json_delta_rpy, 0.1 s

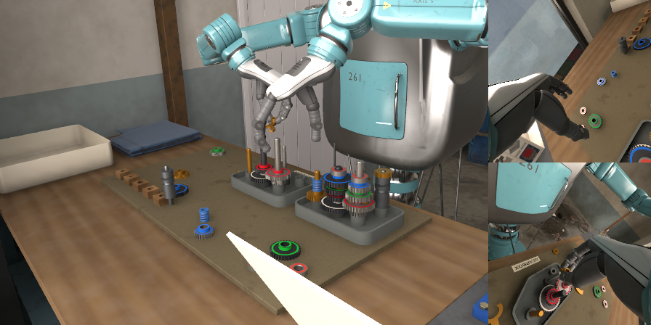R 404 -72 984, -4 1 -100, -40 92 3, 6, tips 15 36 124, 24 55 126, 7 59 126. L 567 150 1014, -1 0 -100, -94 34 1, 79, tips 15 1 124, 24 -94 125, 6 -94 125. Base. Camera 1048 652 1227, -57 -75 -34, -78 62 -6

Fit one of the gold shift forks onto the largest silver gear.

{"right": {"position": {"x": 0.4, "y": 5.5, "z": -2.4}, "rotation": {"roll": -0.1, "pitch": 0.3, "yaw": 0.7}, "grip": 0.00}}
